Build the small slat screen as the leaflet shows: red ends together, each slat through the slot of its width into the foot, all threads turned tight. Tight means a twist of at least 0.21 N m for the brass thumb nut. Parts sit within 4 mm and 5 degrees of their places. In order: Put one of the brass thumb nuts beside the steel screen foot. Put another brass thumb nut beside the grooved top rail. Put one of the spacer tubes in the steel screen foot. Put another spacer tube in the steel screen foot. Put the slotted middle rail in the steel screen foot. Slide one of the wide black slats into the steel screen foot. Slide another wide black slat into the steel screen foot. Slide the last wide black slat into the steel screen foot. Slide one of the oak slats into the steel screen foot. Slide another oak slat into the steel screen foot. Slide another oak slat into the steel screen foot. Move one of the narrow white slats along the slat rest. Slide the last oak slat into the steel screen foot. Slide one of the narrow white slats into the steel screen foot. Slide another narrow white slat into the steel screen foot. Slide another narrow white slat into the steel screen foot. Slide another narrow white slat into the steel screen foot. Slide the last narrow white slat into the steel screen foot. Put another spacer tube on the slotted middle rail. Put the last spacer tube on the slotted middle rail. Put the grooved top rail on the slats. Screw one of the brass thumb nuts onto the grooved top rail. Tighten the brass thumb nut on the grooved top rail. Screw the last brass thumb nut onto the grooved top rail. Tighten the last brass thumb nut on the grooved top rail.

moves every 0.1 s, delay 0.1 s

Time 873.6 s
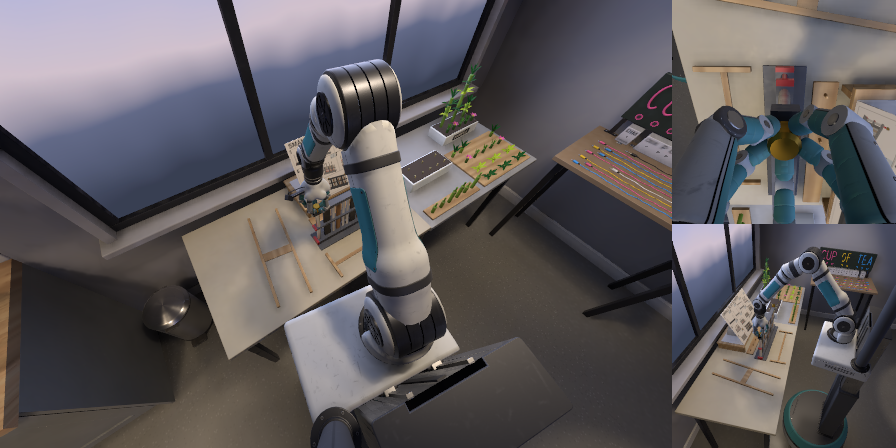C557 R480689395500600500542500591023t500480646i520493646m512516646r489516646l482494646e507551333

R501500500501552500500
R502500500500551500500
R502500501500551500500
R502500500500551500500
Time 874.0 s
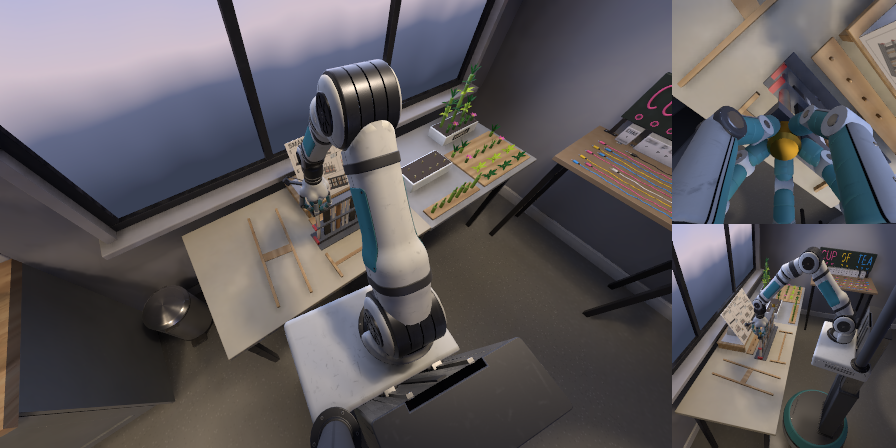C557 R480689395500600500590500543023t500480646i520493646m512516646r488516646l482494646e507551333

R502500500501551500500
R502500500501551500500
R502500500500551500500
R502500500500549500500t500507497i493503497m496495497r506493496l509501496
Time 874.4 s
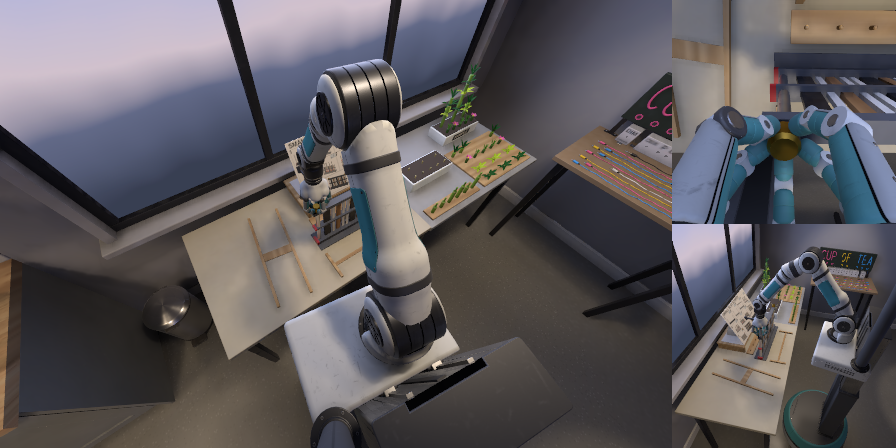C557 R480689395500600500590500457023t500481646i520494646m511516646r488516646l481494646e507550333

R502500500500538500500t500502499i498501499m499498499r502498499l503500499
R502501500500524500500t500499500i501500500m501500500r500500499l500499500
R502501500500512500500r500500499l500499500
Rt500499500i501500500m500501500l500499500
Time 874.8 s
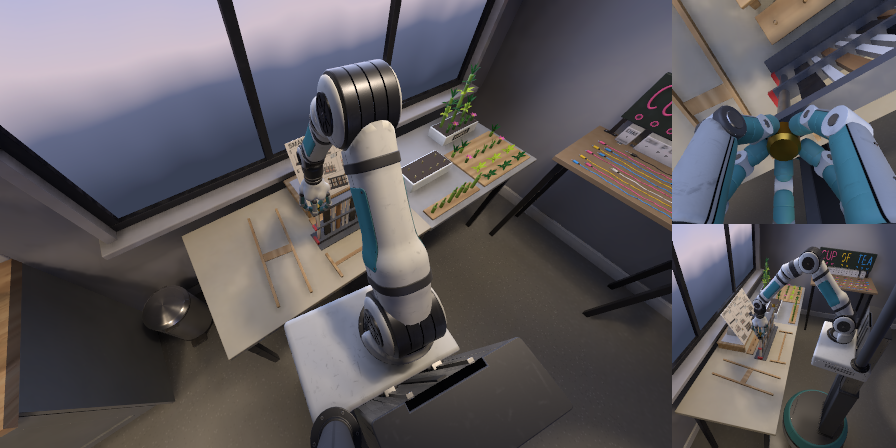C557 R480689395500600500559500419026t500479647i521493646m512517646r487517646l480494647e507551333

Rt500499500i501500500m500501500r499500500l500499500
Rt500497500i503499500m502503500r498502500l498499499
Rt500494500i505498500m503504500r497505500l494498499
Rm503504500r497505500l494497499
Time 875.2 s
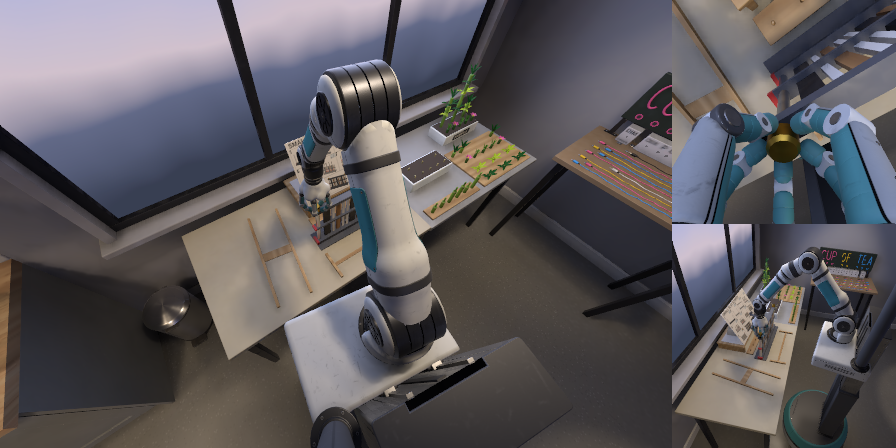C557 R480690395500600500558500418030t500477647i522493646m513519646r486519646l478493646e507551333

Rr499503500l496498500
R501499499500498500500i501500501r500501501l499500501
R501499499500490500500
R501499499500479500500
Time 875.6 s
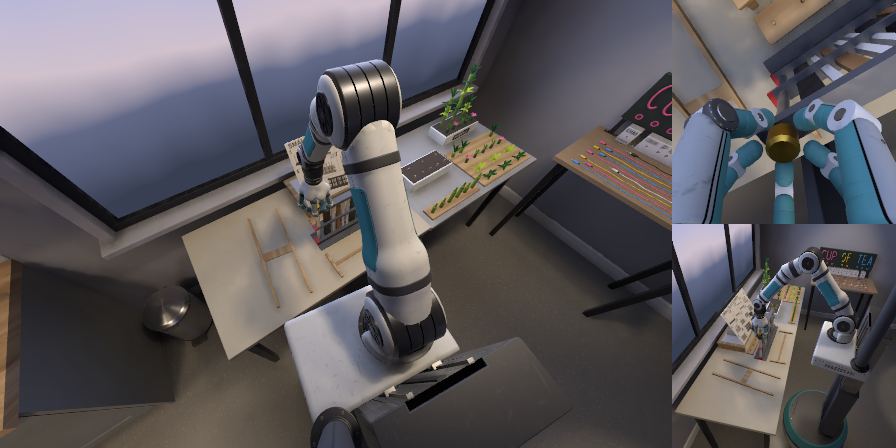C557 R480690395500600500561500421038t500473647i526491646m516522646r484522646l473491647e507551333

R501499499500465500500
R502499500500454500500
R502499500500449501500
R501499499500448501500
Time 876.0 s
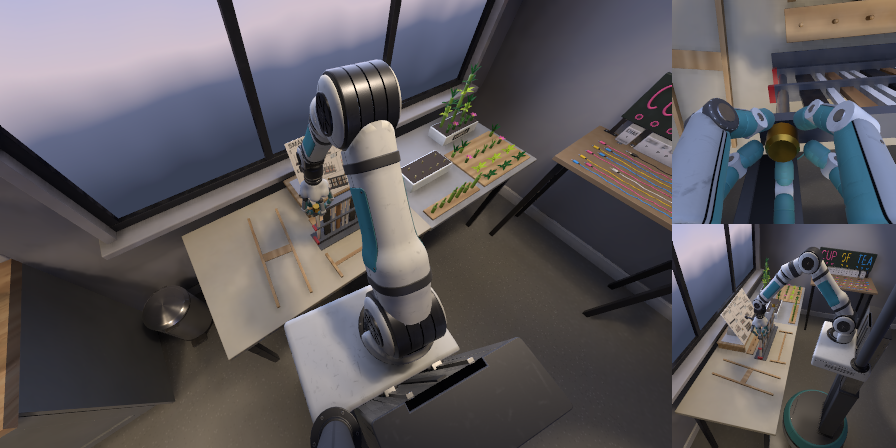C557 R480690395500600500594500467038t500473647i526492647m516522646r484522647l474492647e507551333

R501499499500448500500
R501499499500448500500
R501499500500449500500
R501499500500449500500
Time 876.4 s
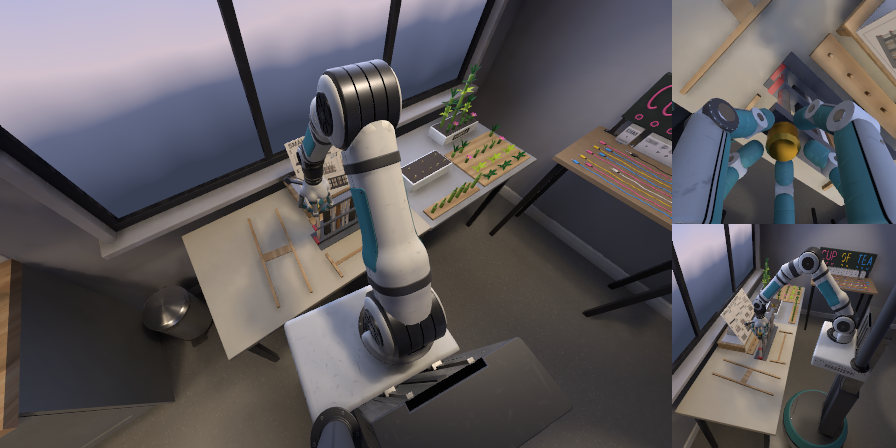C557 R480690395500600500589500545038t500473647i526492647m516522646r484522647l474492647e507551333

R501500499500448500500
R502500499500448500500
R502499499500449500500
R501499500500449501500
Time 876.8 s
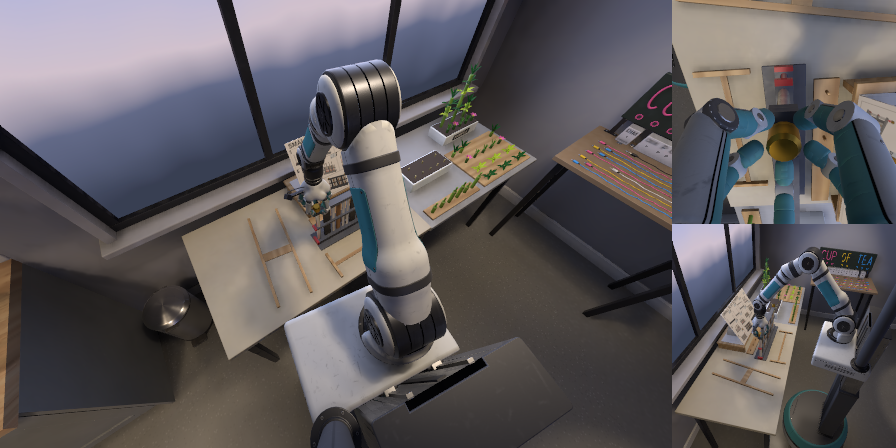C557 R480690395500600500540500592038t500473647i526492647m516522646r484522647l474492647e507551333

R501499500500448501500
R501499499500448500500
R501499499500448500500
R501499499500448500500
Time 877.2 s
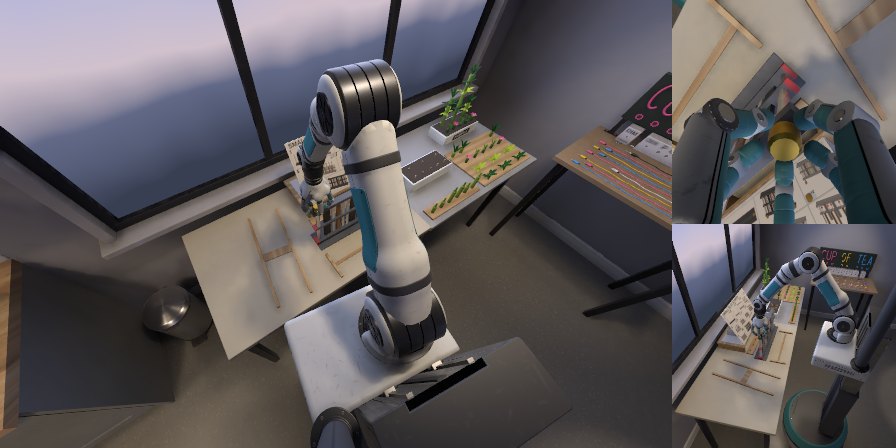C557 R480690395500600500454500589038t500473647i526492647m516522646r484522647l474492647e507551333

R502499500500449500500
R501499499500449500500
R501499499500448500500
R501499499500448500500
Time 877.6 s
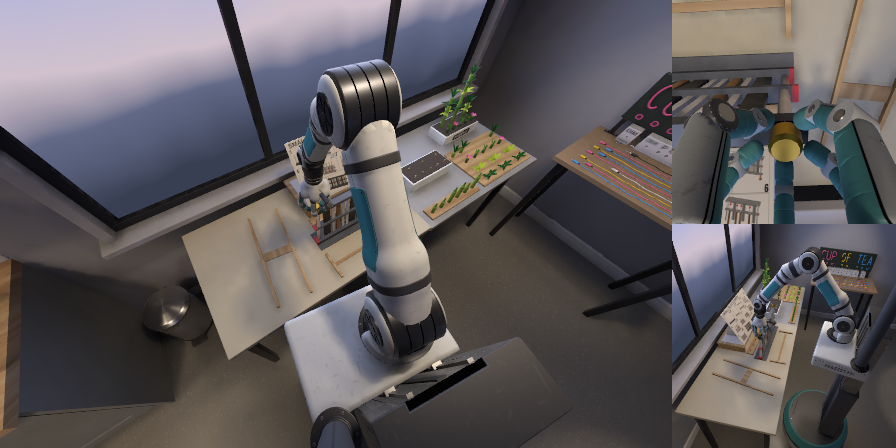C557 R480690395500600500404500529038t500473647i526492647m516522646r484522647l474492647e507551333

R501499500501449500500
R501500500501449500500
R501499499500448500500
R501499499500448500500
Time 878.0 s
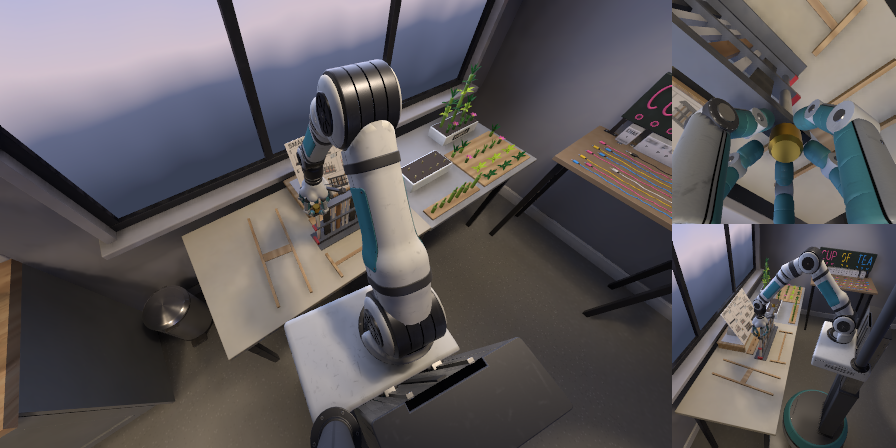C557 R480690395500600500412500452038t500473647i526492647m516522646r484522647l474492647e507551333

R502499499500448500500
R502499499500448500500
R501499500500449500500
R501499500500453500500t500502500i497501500m499499501r501498500l503501500
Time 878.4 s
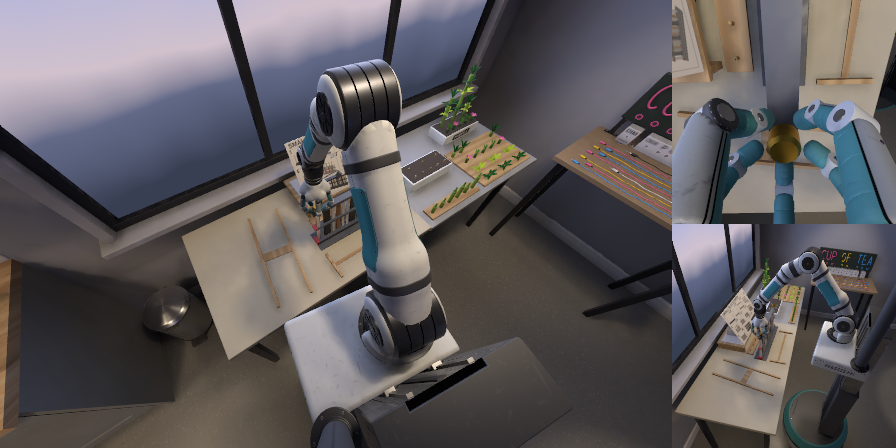C557 R480690395500600500473500404038t500473647i526492647m516522646r484522647l474492647e507551333

R501499499500465500500t500505500i495502500m498497501r503495500l505502500
R501499499500478500500t500505500i495502500m498496500l506502500
R501499499500490500500t500505500i494502500m497495500r503495500l506502500
Rt500502500i497501499m498497499r502497499l503501499
